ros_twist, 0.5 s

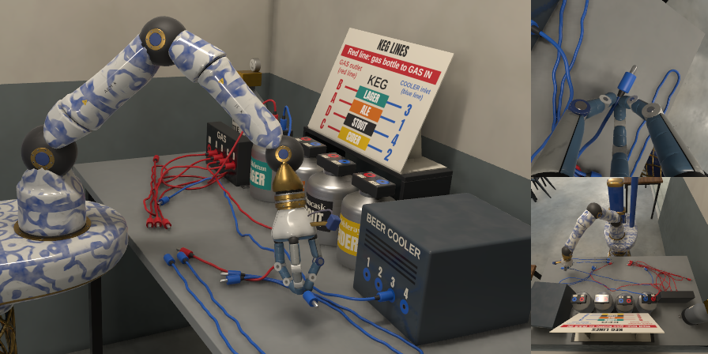R 433 -422 851, -1 -39 -92, -100 5 -1, 3, tips 0 -14 148, 4 5 148, -7 5 147. Base. Camera -202 -1406 1478, 46 83 -33, 88 -46 6

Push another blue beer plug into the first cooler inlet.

twist: {linear: {x: 0.000, y: -0.114, z: 0.009}, angular: {x: 0.00, y: 0.00, z: 0.00}}
gripper: {position: 0.000}
thumb: {thumb_x: 0.000, thumb_y: 0.000, thumb_z: 0.000}
index: {index_x: 0.000, index_y: 0.000, index_z: 0.000}
middle: {middle_x: 0.000, middle_y: 0.000, middle_z: 0.000}
cmd_vel: {linear: {x: 0.000, y: 0.000}, angular: {z: 0.000}}
